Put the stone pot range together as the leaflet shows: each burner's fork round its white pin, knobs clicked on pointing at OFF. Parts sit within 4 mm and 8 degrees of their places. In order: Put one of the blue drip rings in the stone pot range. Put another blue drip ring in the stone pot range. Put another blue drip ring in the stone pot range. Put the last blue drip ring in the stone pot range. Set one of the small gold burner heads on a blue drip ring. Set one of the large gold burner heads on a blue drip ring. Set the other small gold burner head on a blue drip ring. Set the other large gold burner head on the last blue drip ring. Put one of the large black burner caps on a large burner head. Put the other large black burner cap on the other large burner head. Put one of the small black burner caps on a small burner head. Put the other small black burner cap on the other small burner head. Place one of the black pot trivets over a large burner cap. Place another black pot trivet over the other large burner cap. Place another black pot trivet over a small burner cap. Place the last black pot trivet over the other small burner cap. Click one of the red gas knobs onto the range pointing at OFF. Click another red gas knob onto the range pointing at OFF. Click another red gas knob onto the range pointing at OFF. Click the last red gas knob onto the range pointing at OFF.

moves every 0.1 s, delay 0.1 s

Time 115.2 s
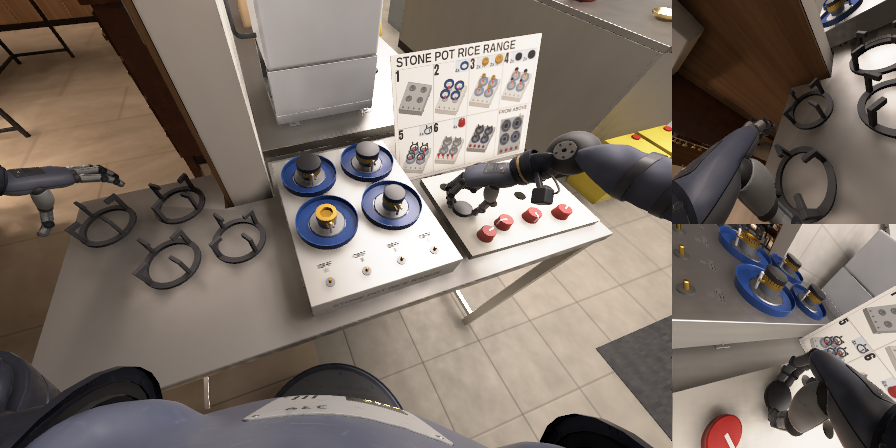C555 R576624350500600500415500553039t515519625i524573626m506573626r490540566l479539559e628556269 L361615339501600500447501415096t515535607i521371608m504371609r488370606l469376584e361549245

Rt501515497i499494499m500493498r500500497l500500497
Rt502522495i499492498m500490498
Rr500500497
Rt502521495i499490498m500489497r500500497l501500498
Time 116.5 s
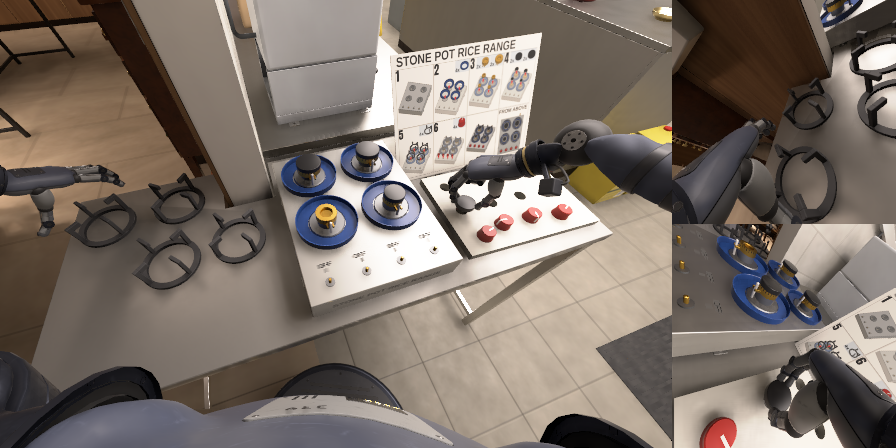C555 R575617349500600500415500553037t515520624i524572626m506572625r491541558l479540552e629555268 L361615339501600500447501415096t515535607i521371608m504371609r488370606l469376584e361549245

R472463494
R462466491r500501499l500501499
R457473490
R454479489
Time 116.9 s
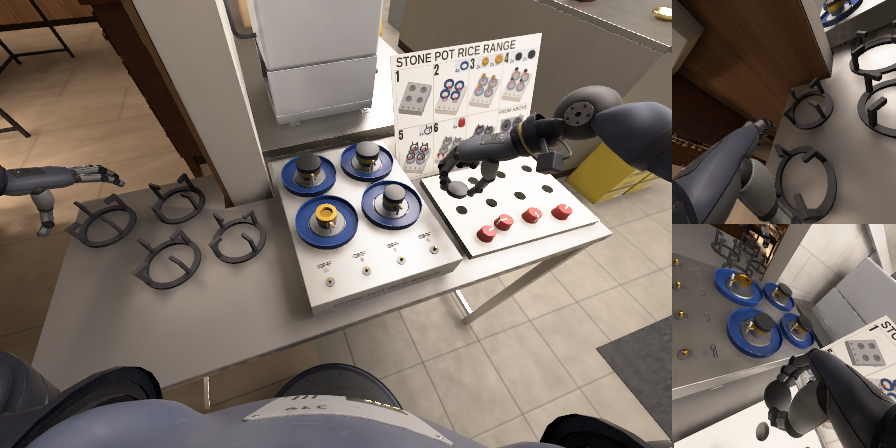C555 R562602346500600500415500553037t515520624i524572626m506572625r490542557l478542551e628549269 L361615339501600500447501415096t515535607i521371608m504371609r488370606l469376584e361549245

R452483489e488485518
R451486489
R450488488
R449490488
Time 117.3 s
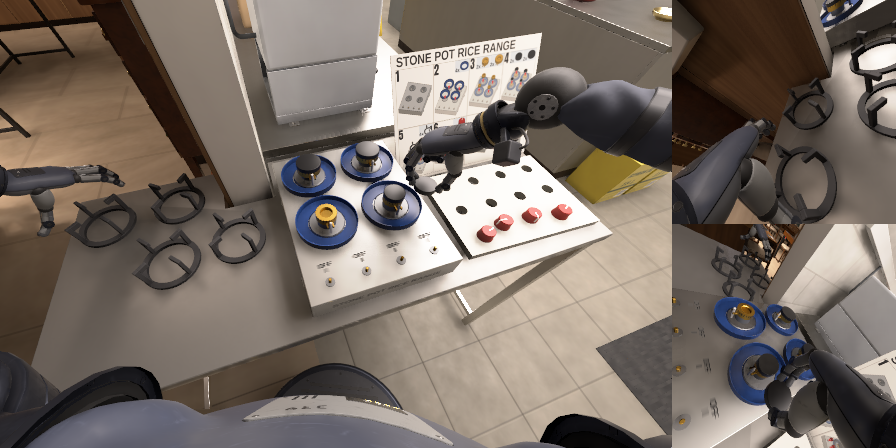C555 R541595341500600500415500553037t515520624i524572626m506572625r490542556l478542551e623543277 L361615339501600500447501415096t515535607i521371608m504371609r488370606l469376584e361549245

R450491488
R450493488e473485526
R449495488
R449497488
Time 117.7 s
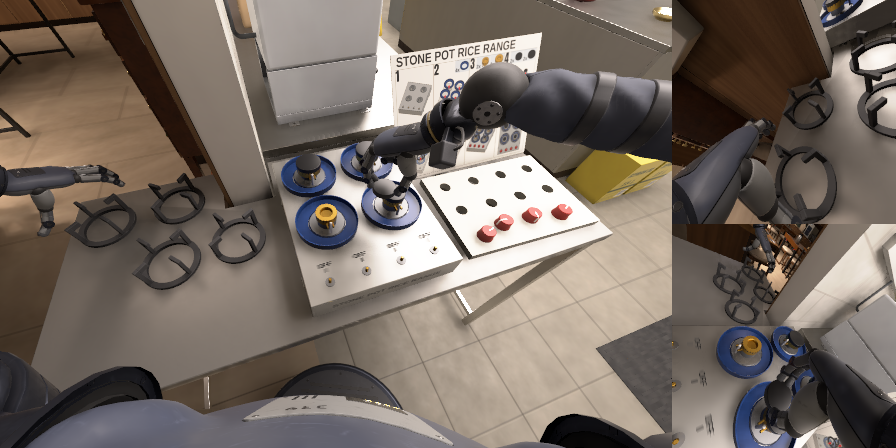C555 R519592336500600500415500553037t515520624i524572626m506572625r490542556l478542551e613538288 L361615339501600500447500415096t515535607i521371608m504371609r488370606l469376584e361549245

R450500488
R456505489
R464510491e471497518
R476515494
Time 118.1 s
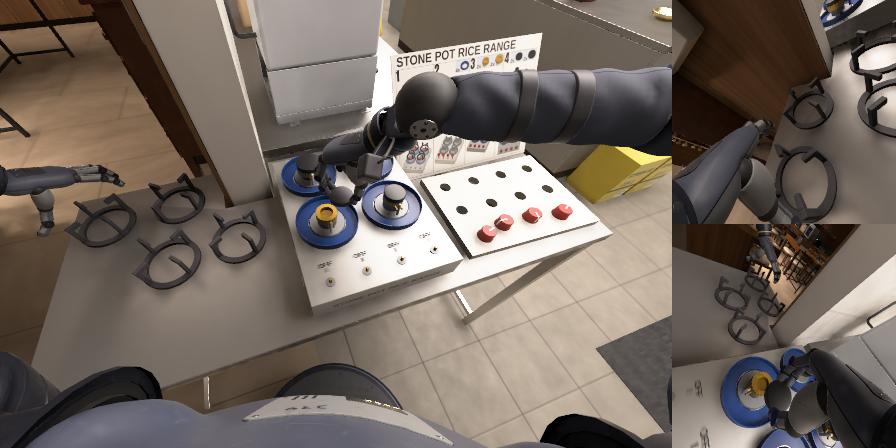C555 R499593331500600500415500553037t515520624i524572626m506572625r490542556l478542551e599535299 L361615339501600500447501415096t515535607i521371608m504371609r488370606l469376584e361549245

R487515497
R496510499
R500503500
hold
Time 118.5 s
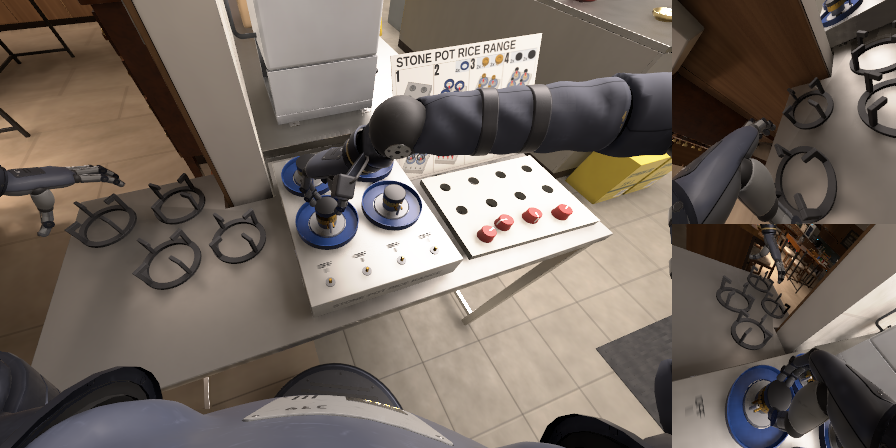C555 R494598330500600500415500553037t515520624i524572626m506572625r490542556l478542551e593536302 L361615339501600500447501415096t515535607i521371608m504371609r488370606l469376584e361549245

hold
R500500499501501500500
R499501499503501500500
R500503499
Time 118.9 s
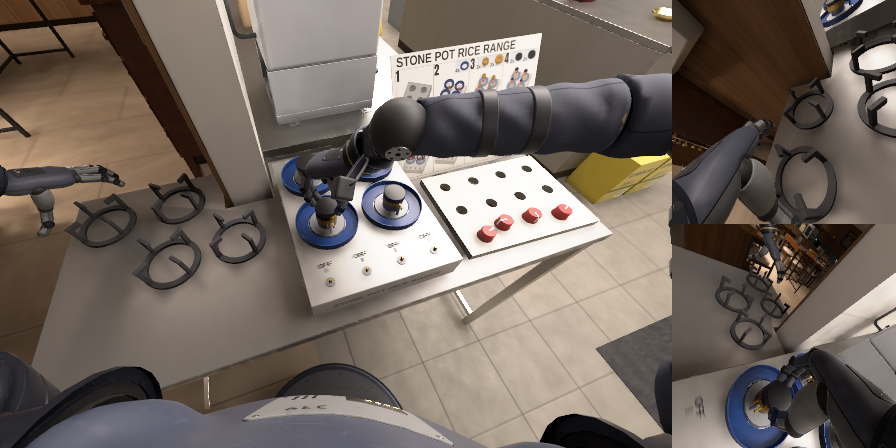C555 R494598330500600501416499554037t515520624i524572626m506572625r490542556l478542551e593536302 L361615339501600500447501415096t515535607i521371608m504371609r488370606l469376584e361549245

R500506499
R500507500
R500506500
hold
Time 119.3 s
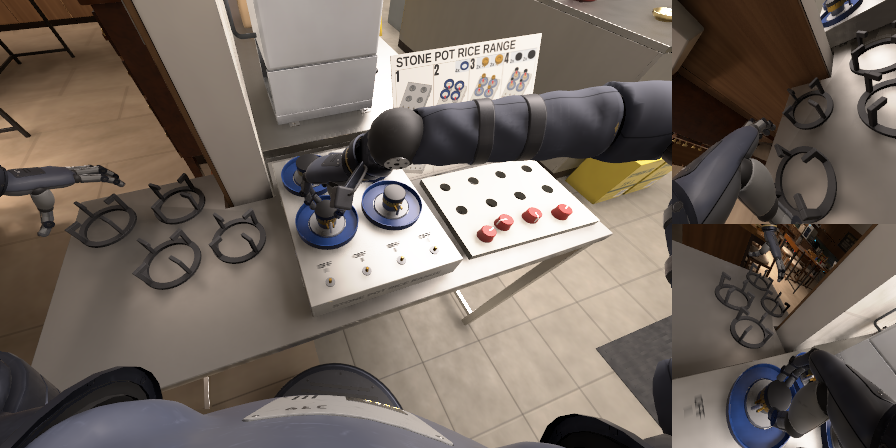C555 R494601330500600503415498553037t515520624i524572626m506572625r490542556l478542551e593538303 L361615339501600500447501415096t515535607i521371608m504371609r488370606l469376584e361549245

hold
hold
Rt501515497i499492498m500492498r500501500 L500507500500499501500t500497503i500505504m500505504r500505504l501504505
Rt500505499i500497499m500497499 L501514501t500490509i500513510m500513510r500513510l502511511
